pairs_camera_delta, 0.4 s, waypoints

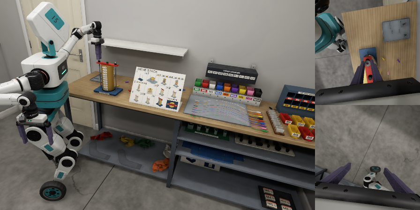R -649 200 1061, -7 88 46, -100 -7 -3, 128. L -502 -405 1667, -7 88 46, 29 -42 86, 22. Base. Camera 750, 7 -88 -46

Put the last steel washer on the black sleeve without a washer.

R: position x=+0 y=+0 z=+0 | L: position x=+0 y=+5 z=+3 grip=-11 | base forward=+0 left=+0 turn_left=+0.0
